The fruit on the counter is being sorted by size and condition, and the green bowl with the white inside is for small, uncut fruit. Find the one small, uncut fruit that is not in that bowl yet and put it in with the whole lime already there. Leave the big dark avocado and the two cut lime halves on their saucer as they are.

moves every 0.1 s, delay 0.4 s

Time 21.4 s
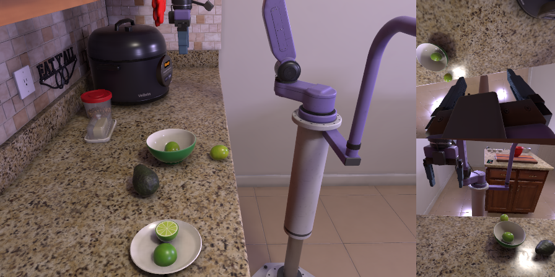C528 R475564525500600500498500600094e542512525

hold
R502505495
R505513488500499500495
R510521478
R514528468500499500496
R516532462500498500500
R517531461500498500497
R517529460500498500500
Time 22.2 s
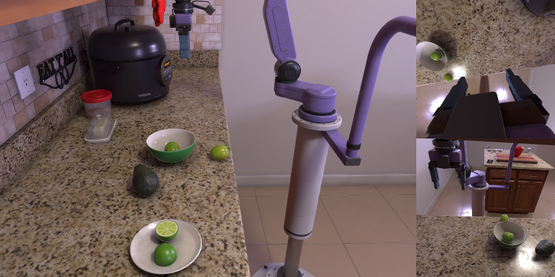C528 R477568521500600500497500600089e543512524

R517528459499498500496
R518527459499498500500
R518527459500498500497
R518526458
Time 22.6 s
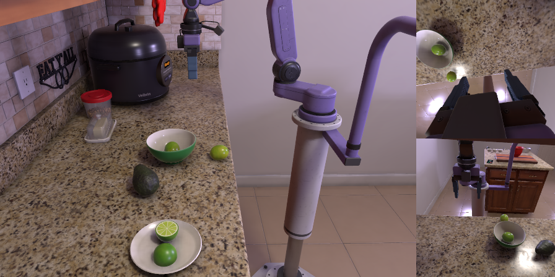C528 R484582505500600501494499600082e548510520

R518526458499499500497
R518526457499498500500
R518526458500498499497
R516524462500498499500
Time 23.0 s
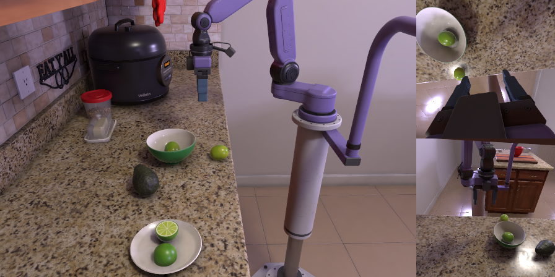C528 R492594486500600501491499600075e548510514

R514522468
R511518475499499500500
R508514482
R504508489
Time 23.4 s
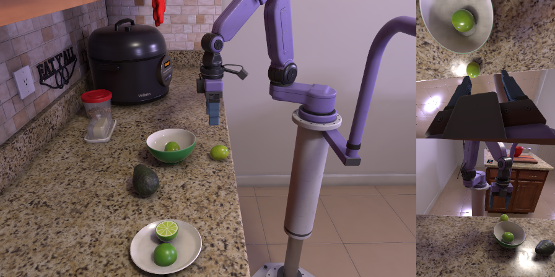C528 R500606468500600501489499599069e544511505

hold
hold
hold
R500500500
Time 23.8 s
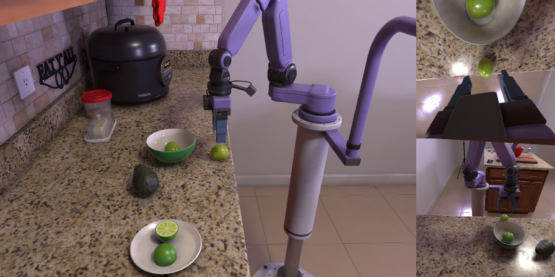C528 R505613458500600500488500599069e541513496

R500502501
R500509502
R500517502500500500496
R500525503e489510492
R500529503
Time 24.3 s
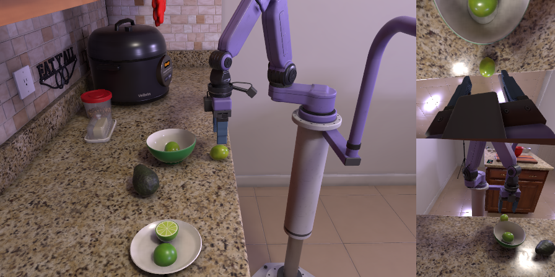C528 R505614457500600500488500599069e540513495

R499526502500500501496
R500520501
R500513500500500500496
R500507500
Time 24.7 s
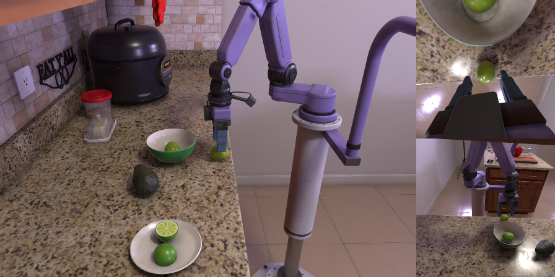C528 R505622459500600500488500599065e537515492

hold
hold
R500500500500500500496
hold
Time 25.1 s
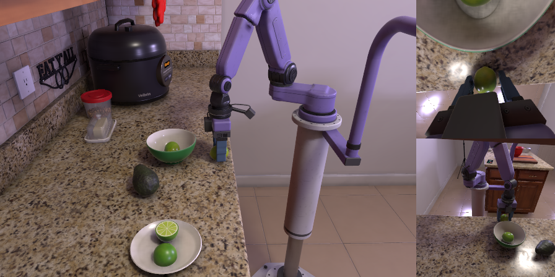C528 R505630459500600500488500599058e533519488

R500500500500500500496
hold
R500500500500500500496
hold
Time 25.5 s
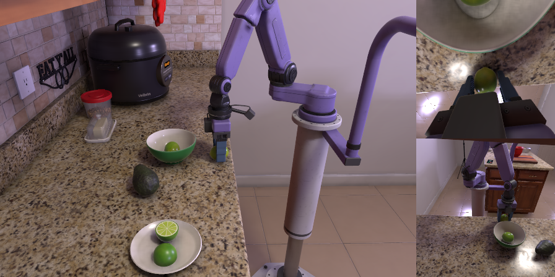C528 R505631459500600500488500599054e532519488

R500500500500500500496
hold
R500500500500500500496
R500500500500500500506
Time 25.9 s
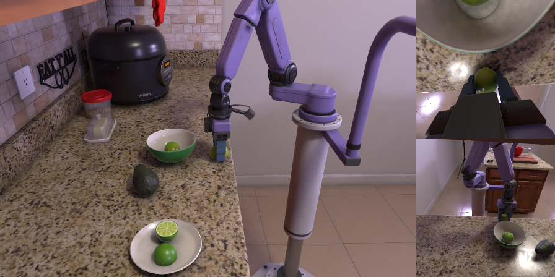C528 R505631459500600500488500599047e532519488

R500500500500500500506
hold
R500500500500500500506
R500497500
R500488500
R498477499
R492466499
R483459500
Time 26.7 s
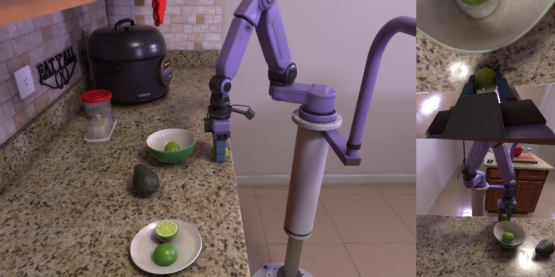C528 R505631459500600500488500599044e532519488

R472464500
R462473499
R456482499
R453490499
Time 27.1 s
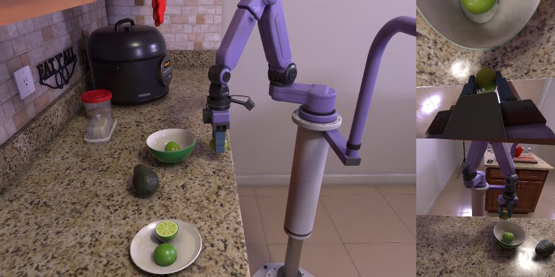C528 R503621459500600500488500599044e536516492

R451496499
R452499499
R457501499
R464503499
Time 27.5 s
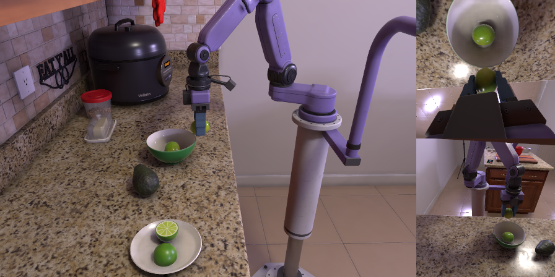C528 R488608458500600500488500599044e533516494

R474503499
R482502499
R491501499
hold
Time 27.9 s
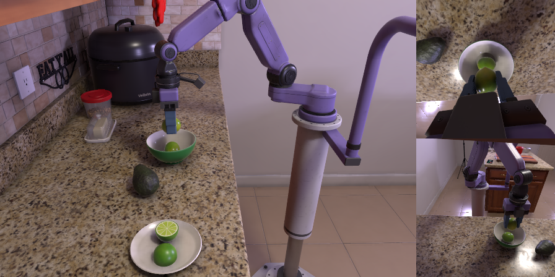C528 R467607458500600500488500599044e520523490

hold
R500502500
R501512500
R501523500
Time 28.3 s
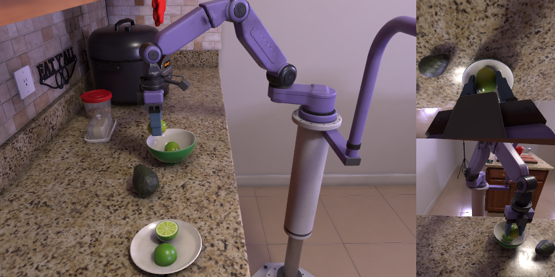C528 R459608457500600500488500599044e514528487

R501526500
R501523500e494510499
R504517501e498507501
R508510501
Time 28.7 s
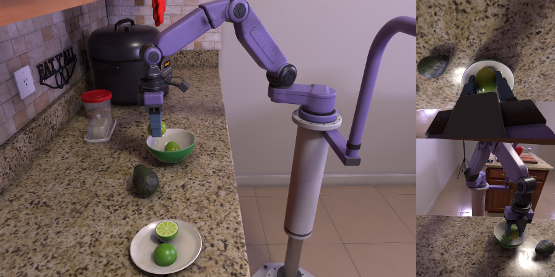C528 R459611457500600500488500599044e514528487

R508508501
R506508501
R504507501
R502504500
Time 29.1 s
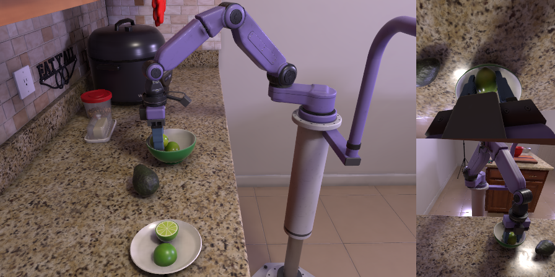C528 R459620457500600500488500599044e511532487

R501502500
hold
hold
hold
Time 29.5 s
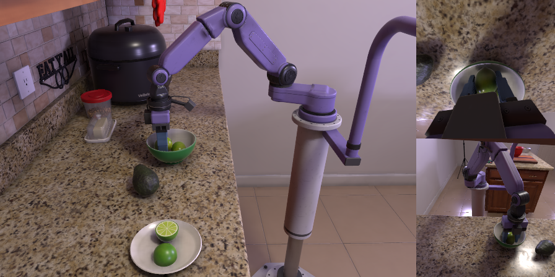C528 R462624458500600500488500599044e512532487

R500500500500499500513
hold
hold
hold
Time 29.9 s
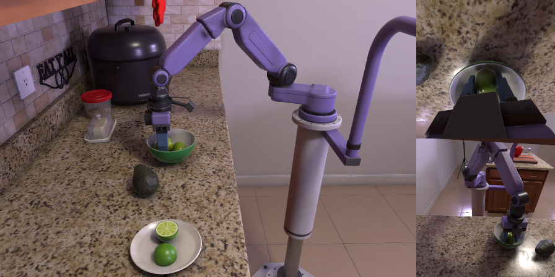C528 R462624458500600500488500599044e512532487

hold
hold
R500494500
R500482500
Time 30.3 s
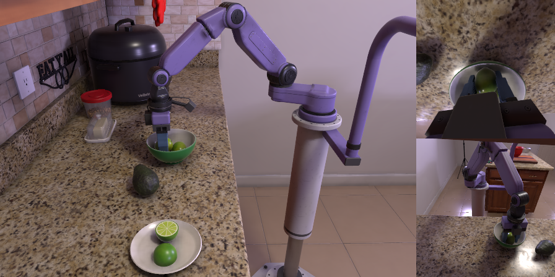C528 R462624458500600500487500599044e512532487

R502470500
R504461501
R509457503500501500537
R516458505
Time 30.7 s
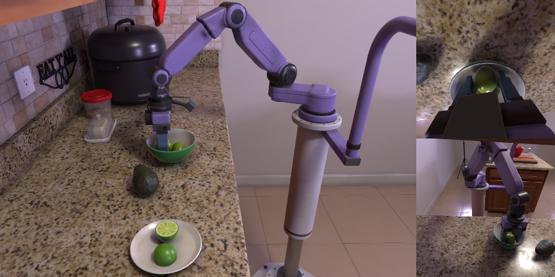C528 R462623458500600500487500599057e512531487

R521465507
R522473508
R520480507
R516487506
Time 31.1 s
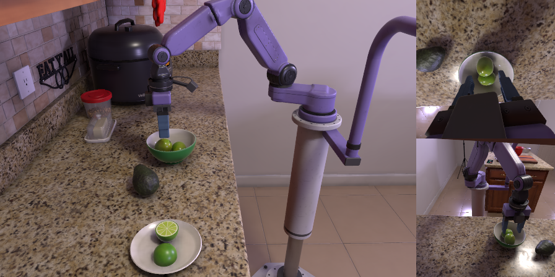C528 R465607458499600500487500599057e519524490

R511493504
hold
hold
R500500500
